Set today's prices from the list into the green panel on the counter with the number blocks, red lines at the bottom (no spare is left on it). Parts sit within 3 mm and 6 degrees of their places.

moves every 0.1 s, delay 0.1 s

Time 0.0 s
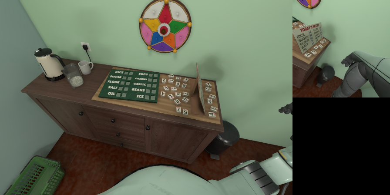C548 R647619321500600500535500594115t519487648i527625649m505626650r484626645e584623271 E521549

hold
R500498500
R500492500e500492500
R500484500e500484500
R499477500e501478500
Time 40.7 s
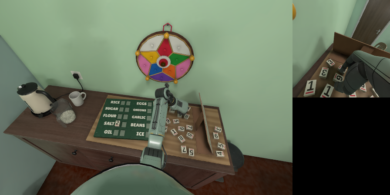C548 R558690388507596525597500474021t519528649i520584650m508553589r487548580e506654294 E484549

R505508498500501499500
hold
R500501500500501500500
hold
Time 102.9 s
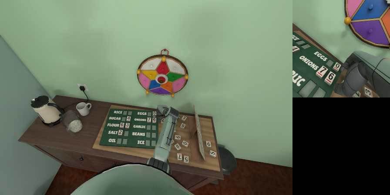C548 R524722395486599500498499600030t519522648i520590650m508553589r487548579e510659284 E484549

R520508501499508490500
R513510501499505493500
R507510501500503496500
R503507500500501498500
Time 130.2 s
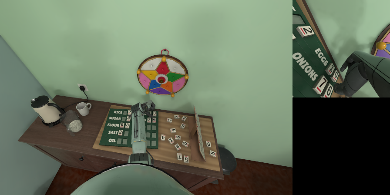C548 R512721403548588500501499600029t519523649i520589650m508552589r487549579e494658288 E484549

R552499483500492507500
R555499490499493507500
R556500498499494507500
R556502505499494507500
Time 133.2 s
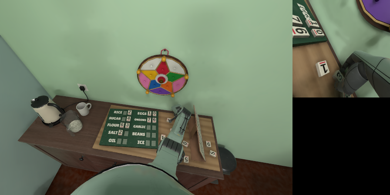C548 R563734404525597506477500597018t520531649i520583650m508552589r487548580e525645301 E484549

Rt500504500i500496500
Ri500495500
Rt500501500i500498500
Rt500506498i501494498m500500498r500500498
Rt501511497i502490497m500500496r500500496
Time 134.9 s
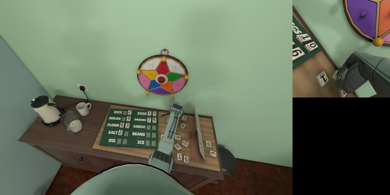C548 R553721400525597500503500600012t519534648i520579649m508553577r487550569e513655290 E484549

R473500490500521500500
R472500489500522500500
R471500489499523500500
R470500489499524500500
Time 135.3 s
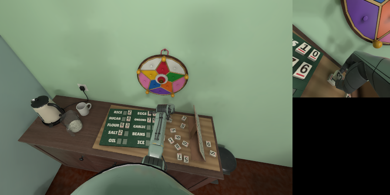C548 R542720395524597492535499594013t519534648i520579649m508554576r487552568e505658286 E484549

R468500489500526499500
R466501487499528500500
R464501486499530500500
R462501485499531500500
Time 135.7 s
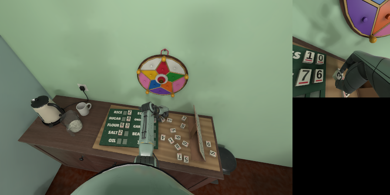C548 R528720389519597483568499573013t519534648i520579649m508554576r487552568e497658288 E484549

R462503486499530501500
R465505486499528501500
R471507488498524501500
R477509491498519501500
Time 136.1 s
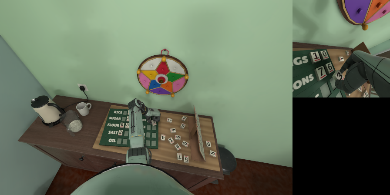C548 R512721383510597478593498537013t519535648i520579649m508554576r487552568e490653296 E484549

R485510494498513501500
R492510496499507501500
R496507499
hold
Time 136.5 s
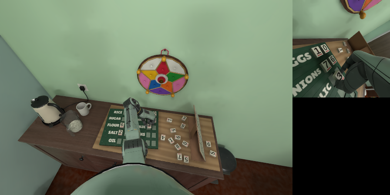C548 R504726379505597475599499516013t519535648i520579649m508554576r487552568e486648302 E484549

hold
R500500500
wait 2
R500500500500504499500
R500500499500506499500
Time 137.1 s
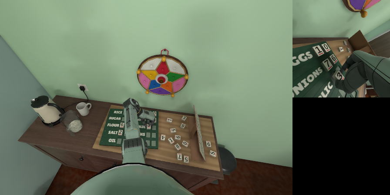C548 R504726379504597474599500516013t519535648i520579649m508554576r487552568e486648303 E484549

R499502500500504499500
R500505500
R500506500
R500506500
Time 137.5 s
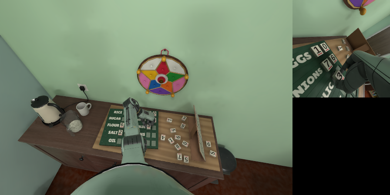C548 R504728379504597474599498510013t519535648i520579649m508554576r487552568e485646306 E484549

R500505500
R500504500
hold
R500501500
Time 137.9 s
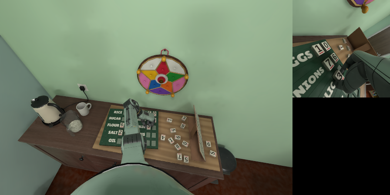C548 R504730379504597474599498510013t519535648i520579649m508554576r487552568e485645307 E484549

Rt503512497
hold
R500500500
hold
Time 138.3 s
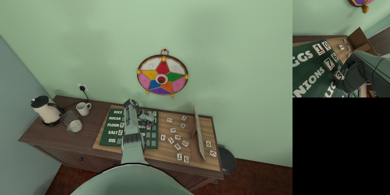C548 R504730379504597474599498510013t520534648i520579649m508554576r487552568e485645307 E484549

Rt501509498i501492498
Rt500503499i500497499
R500499500t500499500i500501500
hold
Rt500499500i500501500
Rt500499500
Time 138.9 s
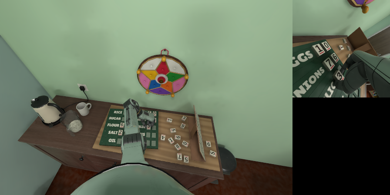C548 R504730379504597474599498510015t520533648i520581650m508554576r487552568e485645307 E484549

Rt500497500i499502500
hold
Rt500497500i500502500m500499502r500499502
Rt500499500i500500501m500499507r500498506
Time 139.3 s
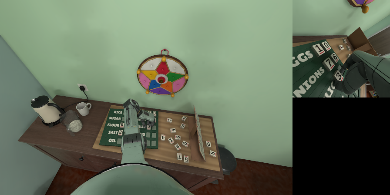C548 R504730379504597474599498510019t520530648i520582650m508554576r487552568e485645307 E484549

R500496500t500496500i500503500m500498509
R500491500t500493500i500507500m500499509r500499506
R501487499500501500500t500493500m500498505r500499506
R503485497501503500500t500495500m500500503r500499505
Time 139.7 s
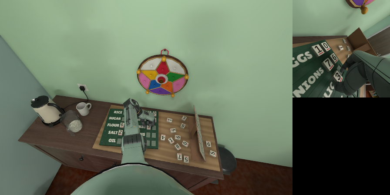C548 R504728379504597474599498510023t520527648i520586650m508552585r487550574e485646306 E484549

R508485491503507501500m500501503r500499504
R515488484505511501500i500501500
R523491475508518499500
R531494467511524498500
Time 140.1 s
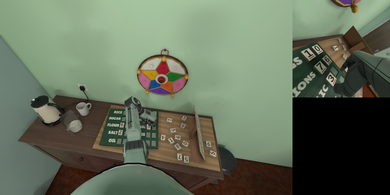C548 R507722376501598479600499500030t520522648i520590650m508552589r487549579e488650300 E484549

R537497461513528497500
R540499458514531496500
R541501457513532494500
R541501457512532492500
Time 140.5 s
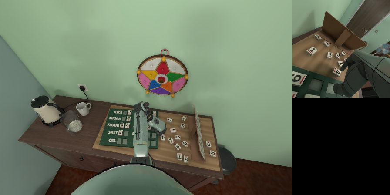C548 R522720361500600499592500460031t520522648i520591650m508553589r487549580e495659284 E484549

R541501458511532490500
R542501458509532488500
R542504459508532488500
R541508460507532487500
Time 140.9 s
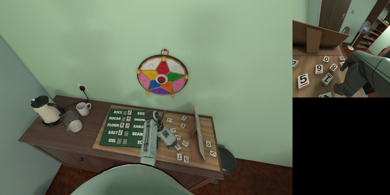C548 R541720343516598513563500422031t520522648i520591650m508553589r487549580e499664272 E484549

R539510463505531487500
R535510467503528488500
R528510472501524490500
R521509479500518493500
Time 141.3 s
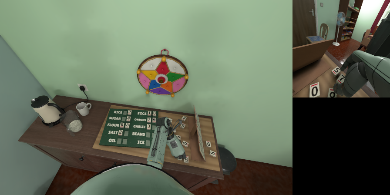C548 R559724327538592509522500402031t520522648i520591650m508553589r487549580e503664269 E484549

R514506487500512495500
R507504493500507497500
R503503497
hold
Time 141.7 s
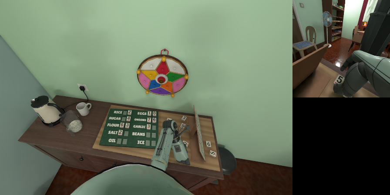C548 R566727320547588501502500400031t520522648i520591650m508553589r487549580e506664271 E484549

hold
R500501500
R500506501
R499511501
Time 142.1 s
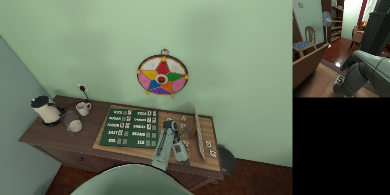C548 R567728320547588501502500400031t520522648i520591650m508553589r487549580e506664271 E484549

R499512500
R500511500500501500500
R500509500
R500506500500500500500
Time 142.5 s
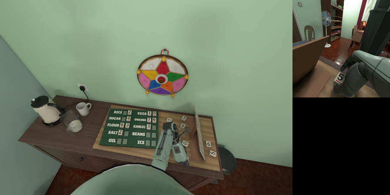C548 R567733320547588500501500400031t520522648i520591650m508553589r487549580e507663272 E484549

R500503500
R500501500
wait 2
Rt500502500i500499500
Rt500505500i500496500
hold
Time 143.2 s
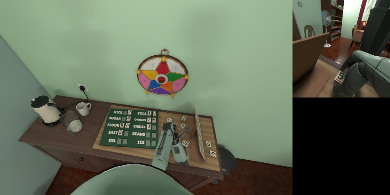C548 R567734320547588500501500400031t520522648i520591650m508553589r487549580e507663273 E484549

Rt500504500i500496500
Rt500503500i500496500
Rt500503500i500496500
Rt500499500i500499500
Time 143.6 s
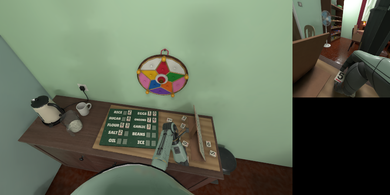C548 R567734320547588500501500400023t520527648i520586650m508553589r487549580e507663273 E484549

Rt500504499i500495499m500500499r500500499
Rt500509498i501491498m500500496r500500496
Rt500512498i501489498
R500499500t501511498m500500496r500500496
R500495500t501512498i501488498m500500496r500500497
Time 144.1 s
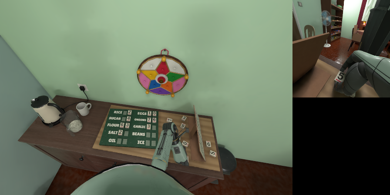C548 R566734320547588500501500400022t519528648i520585650m508553586r487549576e507663273 E484549

R499491500m500500496r500500497
R498488500500499500500m500500496r500500497
R495486502500496500500m500500496r500501497
R487485505500491500500
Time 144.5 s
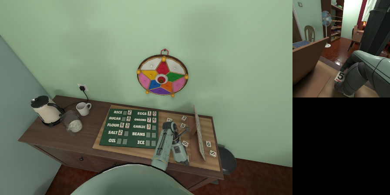C548 R566731320547588500502500400021t519528648i520584650m508553581r487549573e506663272 E484549

R478486508500485500500t502512498m500500497r500501497
R468488511500478499500
R461489514500472499500m500501497r500501497
R458490516500469500500
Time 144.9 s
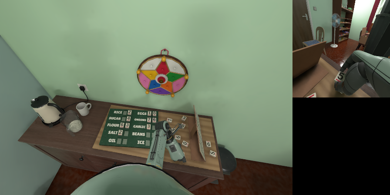C548 R557724324546588511524500403021t520529648i520584650m508553578r487550569e500666263 E484549

R457492518500467500500
R458495518500466500500
R459498518500466501500
R460500518500467501500
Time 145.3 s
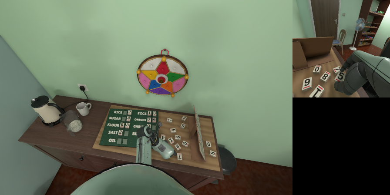C548 R538721332536588531567499426021t520529648i520584650m508554576r487551567e496668249 E484549

R460501518500466501500
R461501518500466501500
R462500518501466501500
R464500518501466501500
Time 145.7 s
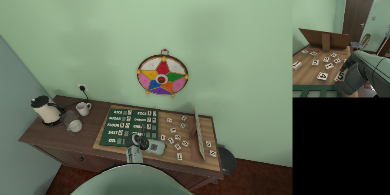C548 R520721340516589543594499467021t520529648i520584650m508554576r487551567e497668238 E484549

R465500517500466501500
R465500517500466500500
R466501517501466501500
R468501516501467501500
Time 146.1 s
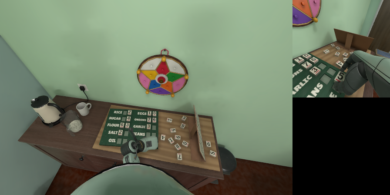C548 R503720348493589544598499517021t520529648i520584650m508554576r487551567e500667231 E484549

R469500516501467501500
R472500515501470501500
R476500513501473501500
R477500512500474501500
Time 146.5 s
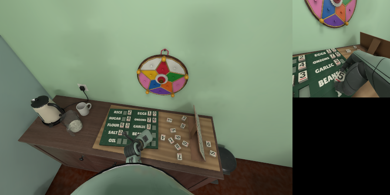C548 R488721354473589536579499561021t520529648i520584650m508554576r487551567e499667228 E484549

R478500512500475501500
R479500512501476501500
R480500512501476501500
R480501511500476501500
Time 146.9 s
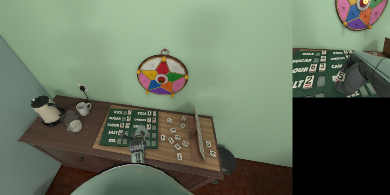C548 R478721359461589523551499586021t520529648i520584650m508554576r487551567e497667232 E484549

R480501512500476501500
R480503512500475501500
R479505512500474502500
R481507511500477502500
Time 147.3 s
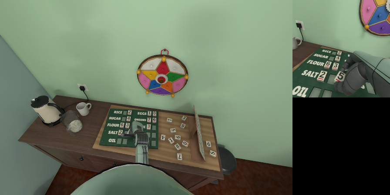C548 R468722362455589508516499599021t520529648i520584650m508554576r487551567e496668242 E484549

R486509509500482501500
R491509505500488501500
R495509502500494501500
R498506501
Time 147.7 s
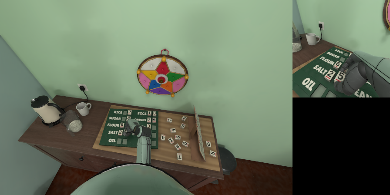C548 R461725365454588495488499599021t520529648i520584650m508554576r487551567e496667253 E484549

R500503501
R500501501500500500500
hold
hold
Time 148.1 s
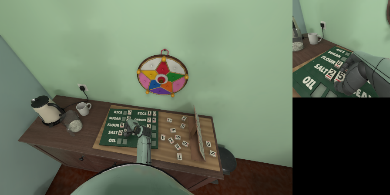C548 R461727366453588494486499599021t520529648i520584650m508554576r487551567e496667255 E484549

R501502500500501500500
R501504499500502500500
R500505499500502500500
R500505500
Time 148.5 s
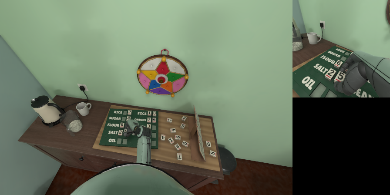C548 R461728366453588494487500599021t520529648i520584650m508554576r487551567e496667254 E484549

R500505500
R500504500
hold
R500501500
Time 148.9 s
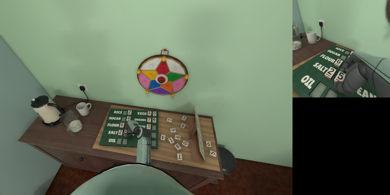C548 R461730365453588495488499599021t520529648i520584650m508554576r487551567e496667254 E484549

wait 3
Rt500506499i501494499
R500499500t500499500i500499500
Ri500501500
hold
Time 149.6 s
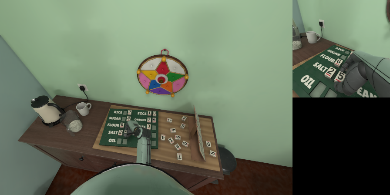C548 R461730366453588495488499599022t520528648i520585650m508554576r487551567e496667254 E484549

Rt501500500i500501500
Rt500499500i500501500
Rt500496500i500504500
Rt500496500
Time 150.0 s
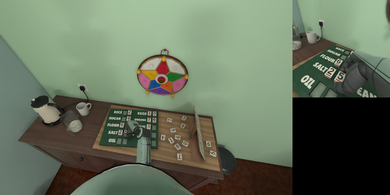C548 R461730366453588495488499599025t520526649i519587650m508554576r487551567e496667254 E484549

Rm500499503r500499503
Rm500498508r500499506
Rm500499510r500499508
Rm500499508r500499507
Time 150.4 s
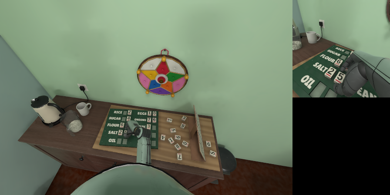C548 R461730366453588495488499599029t520523649i519590650m508552579r487550570e496667254 E484549

R500496500m500501506r500499506
R500491500r500499504
R501487499m500501503
R504485499500500499500
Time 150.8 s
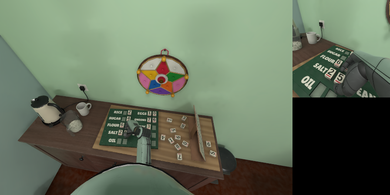C548 R461728366453588495488499599030t520523649i519590650m508552588r487549578e496667254 E484549

R512485497500499497500
R523487494501498496500
R536490490501498493500
R548493487501497491500
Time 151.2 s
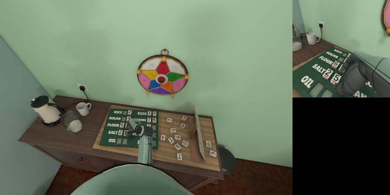C548 R467722364457590495487499599030t520523649i519590650m508553589r487548579e497668252 E484549

R555496485501496489500
R559499483501496488500
R561500483502496488500
R562500483502496488500
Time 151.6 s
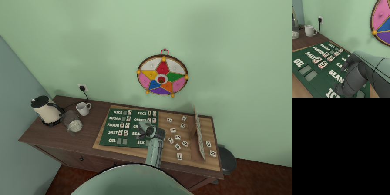C548 R490720358471596496482499598030t520523649i519590650m508553589r487548579e497668248 E484549

R562500482502496487500
R562500483502496487500
R562501483502496487500
R561502483502496487500
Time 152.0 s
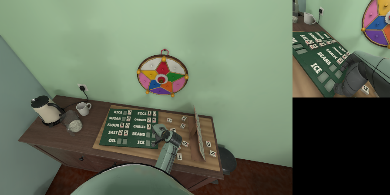C548 R518720350488599499476498597030t520523649i519590650m508553589r487548579e498668247 E484549

R559504483502497488500
R555506484502497489500
R545508487502497490500
R534510491501498492500
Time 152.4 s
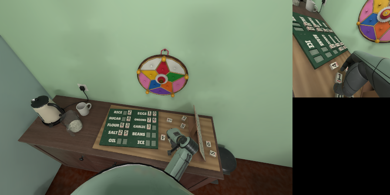C548 R545722343505600503471499596030t520523649i519590650m508553589r487548579e500668248 E484549

R522511494501499495500
R512509497
R505506499500500498500
R502504500
